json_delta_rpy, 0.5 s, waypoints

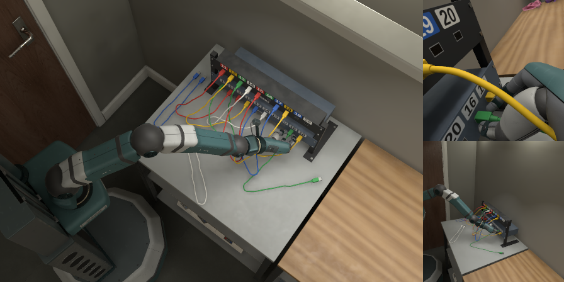R 781 -340 902, 83 21 -51, 21 -98 -5, 7, tips 13 32 123, 15 63 126, 6 45 63. Base. Camera 127 -673 2480, 25 30 -92, 75 -67 -1

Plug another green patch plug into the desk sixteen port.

{"arm": {"position": {"x": -41.8, "y": -9.6, "z": 31.8}, "rotation": {"roll": -0.1, "pitch": 3.4, "yaw": -1.4}, "grip": 0.10, "thumb": {"thumb_x": 1.3, "thumb_y": -3.3, "thumb_z": 0.5}, "index": {"index_x": 0.0, "index_y": 1.2, "index_z": -0.8}, "middle": {"middle_x": 0.1, "middle_y": -2.4, "middle_z": 9.7}}, "base": {"forward": -0.3, "left": 0.0, "turn_left": -0.1}}
